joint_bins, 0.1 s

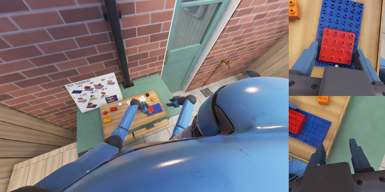R joints 48 -4 105 34 -92 -74, 410 -396 123, 50 29 -82, 50 -87 0, 50. L joints -39 22 60 30 -63 -63, 441 -210 55, -3 -56 -83, -100 5 1, 74. Torso joints 845. Base. Camera 96 -26 897, 50 -20 -84, -37 -93 0

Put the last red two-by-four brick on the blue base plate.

128 128 128 128 128 128 135 129 125 139 126 122 132 202 128 128 128 128
